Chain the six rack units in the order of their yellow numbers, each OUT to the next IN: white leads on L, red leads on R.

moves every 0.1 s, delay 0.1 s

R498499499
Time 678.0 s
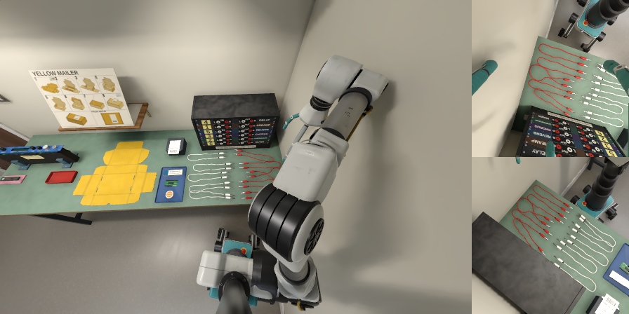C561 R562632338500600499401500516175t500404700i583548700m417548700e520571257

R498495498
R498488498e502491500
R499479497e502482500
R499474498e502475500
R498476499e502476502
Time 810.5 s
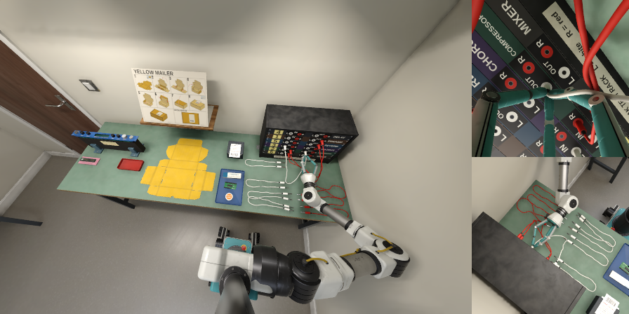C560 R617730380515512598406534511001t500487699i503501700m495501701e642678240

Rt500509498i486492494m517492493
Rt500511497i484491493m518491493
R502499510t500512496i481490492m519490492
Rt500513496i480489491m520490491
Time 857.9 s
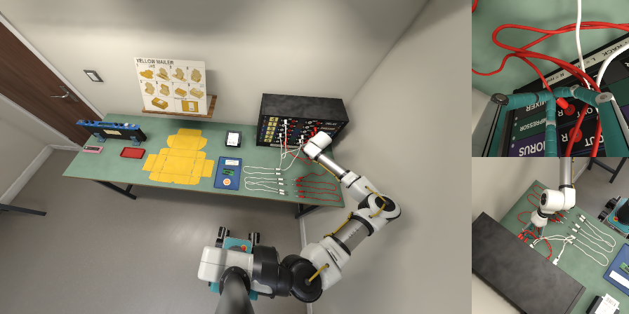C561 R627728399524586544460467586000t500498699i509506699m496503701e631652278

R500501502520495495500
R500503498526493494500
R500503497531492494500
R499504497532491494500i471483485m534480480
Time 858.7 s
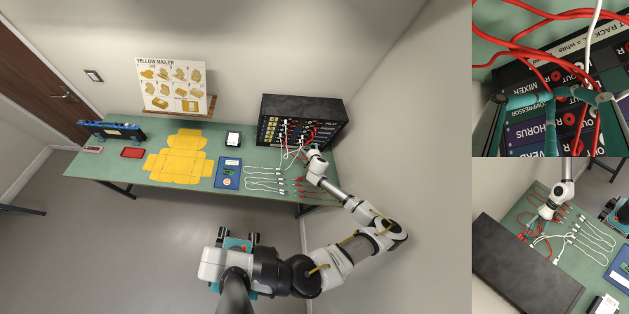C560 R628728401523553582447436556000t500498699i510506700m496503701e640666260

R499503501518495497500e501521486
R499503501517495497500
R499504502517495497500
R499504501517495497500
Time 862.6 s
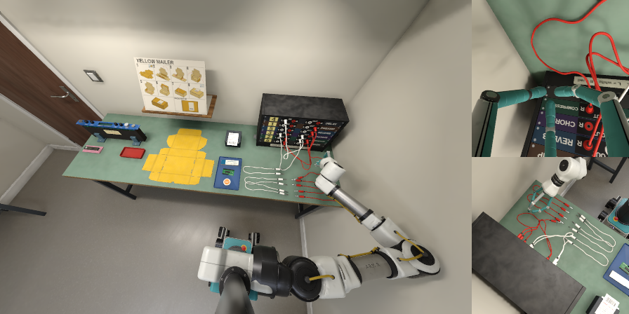C561 R640718366537573558422490562015t500486700i512507699m488507699e645658238

R474525467465465499500
R470529478469462502500e498492518
R469532489472460504500
R470533498476458506500
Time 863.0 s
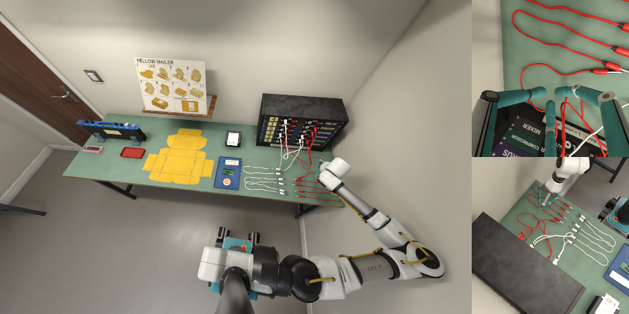C561 R632727352522591536405512529015t500486700i512507699m488507699e644655239

R472533506480456508500
R475532511484455509500
R480531515487455510500
R484528515491456510500e489503538
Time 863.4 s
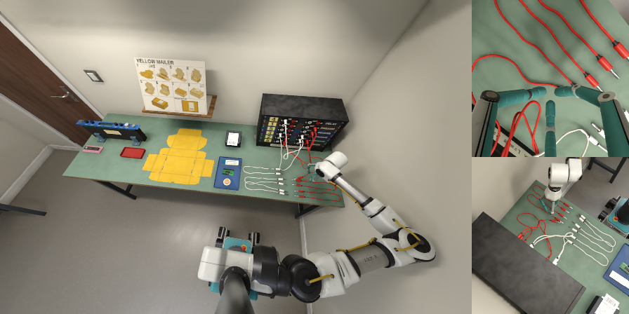C561 R623737351505598520401508487015t500486700i512507699m488507699e643654250

R488523514494460509500e489502533
R492518511497466508500
R495512508499473506500
R497508504500480505500
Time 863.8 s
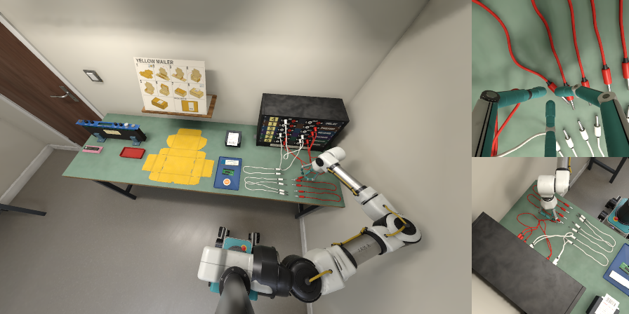C561 R617747355486599507420493440015t500486700i512507699m488507699e639655261

hold
R499501500
hold
hold
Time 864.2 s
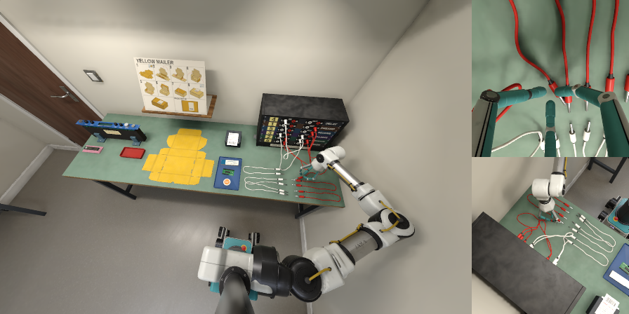C561 R616750356481598504432489428015t500486700i512507699m488507699e638656264

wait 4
R500498499
hold
hold
hold
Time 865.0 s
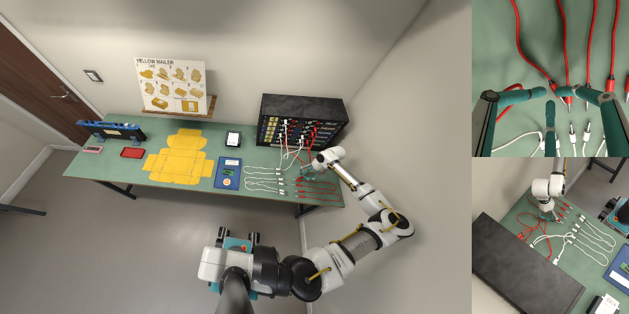C561 R616750357481598504432489427015t500486700i512507699m488507699e638656264

Rt500505500i508504500m504497500
hold
hold
hold
hold
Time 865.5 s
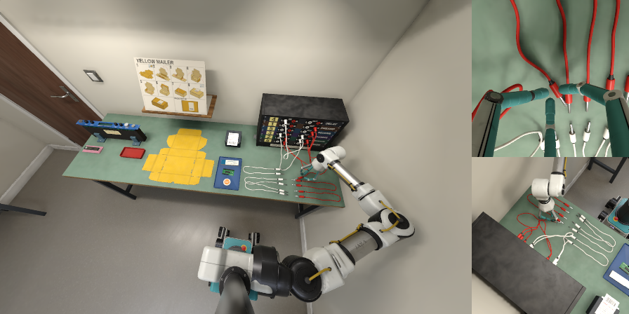C561 R616750357481598504432489427014t500491700i519511699m492504699e638656264

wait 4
R501504500
R504510501
R506516502
R506519503
R504518502
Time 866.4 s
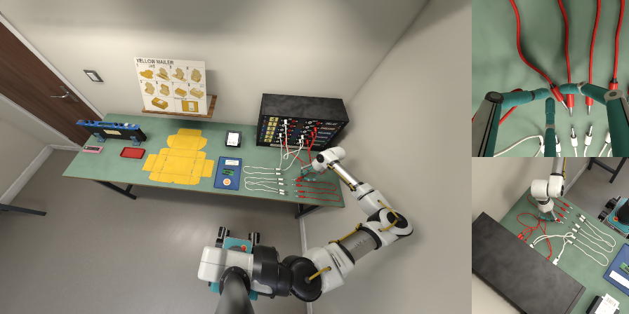C561 R617752357481598504432489427014t500491700i519511699m492504699e638657265

R502515501
R500509500
hold
Ri500499501
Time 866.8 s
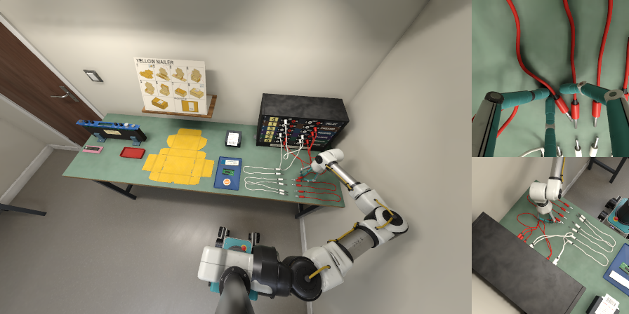C561 R619758358481598504432489427014t500491699i519512699m492504699e637659266

Ri500498502
hold
Ri500496502
Rt500505500i497497500m504498500
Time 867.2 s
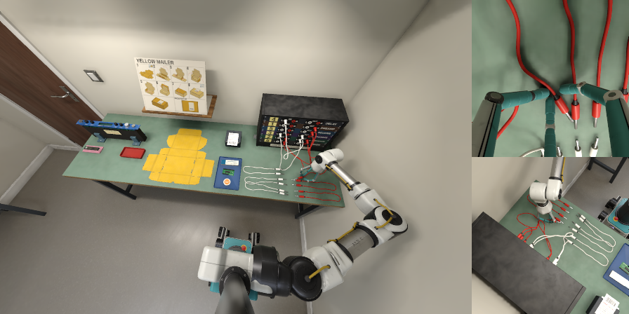C561 R619757358481598504432489427014t500491699i519512700m492504699e637659267

R499502499i495497500
Rt500505500i495497500m504498500
Rt500506500m504497500
R498502499i496496500m505497500
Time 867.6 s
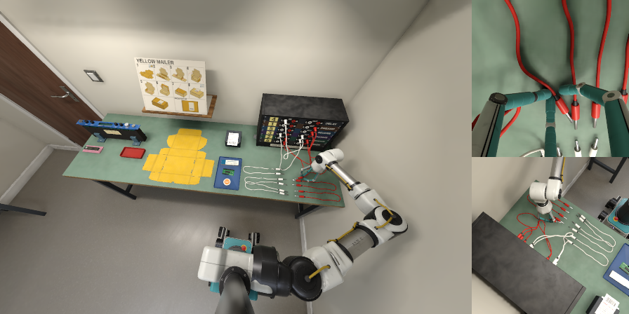C561 R620758358481598503432489427009t500495700i517512700m494504700e637659267

Rt500506499i496496500m506496499
Rm507495499
R497502499i496496500
Ri496496500
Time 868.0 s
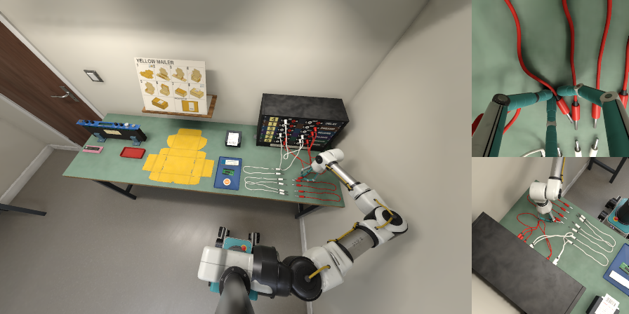C561 R620758358481598504432490427005t500497701i514510700m495505702e637659267

Ri496496500
Ri496496500
Ri495496500
hold
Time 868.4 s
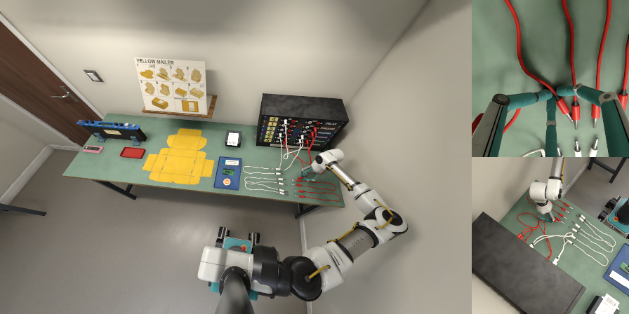C561 R620757358481598504432490427005t500497701i513509700m496505702e637659267

hold
Ri495496499
R498499499500502500500
R498491497500506500500
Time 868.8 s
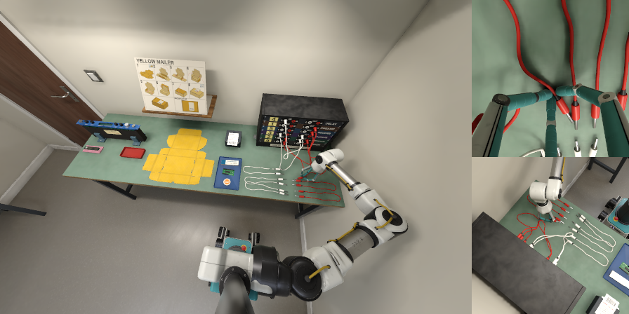C561 R620757358481598503432490427004t500497701i513509700m495504702e637659267

R500479494499513499500t500507497i495496498m510493495
R501463490499519499500t500517493i483489493m522486489e508486481
R501447488498527498500t500521490i477486489m528482485e509482477
R499433487498534498500t500515494i485490494m520487490e509479475
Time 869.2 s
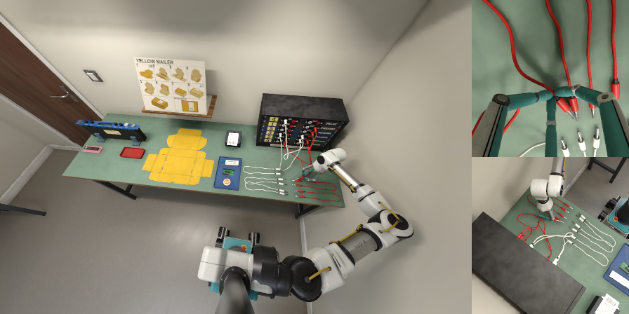C561 R620751356483598505422490438002t500498700i511508700m496504702e638657263

R495423490497539499500e507477478
R489415496497543499500i486490494e502474487
R481413505498546500500t500517493i482488492m524485488
R473414518498547500500t500520491i479487490m527483485
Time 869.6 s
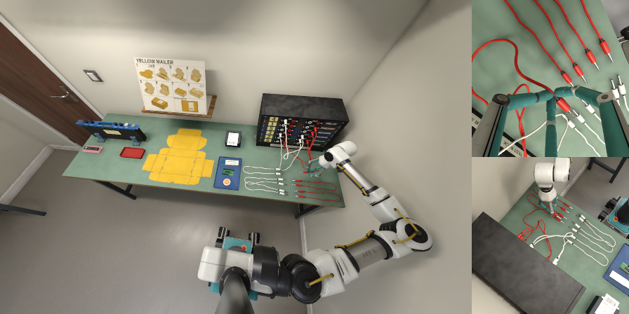C561 R618727354487599509404490476001t500498700i511508700m496504702e640650256

R466421531499547500500t500522490i476485488m529481483
R461430544499546501500t500524489i473483487m532480482
R457445555500546501500t500526487i471482485m535478479e469469555
R454464565501547502500i470481484e462474561
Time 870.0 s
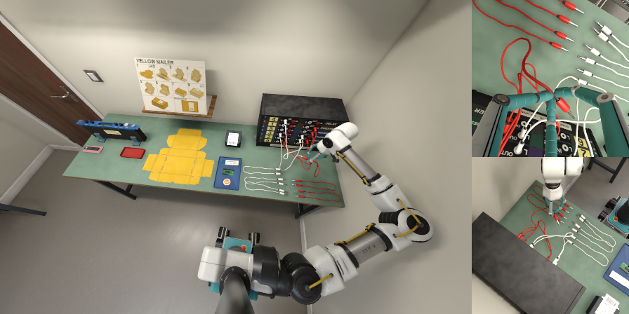C561 R611705363492599513403490520000t500499700i510507699m496504702e637641264

R454487568503547502500t500526487m536478478e459483562
R456513565503546503500e460498558
R463532555504542503500e466507548
R472544541504537503500
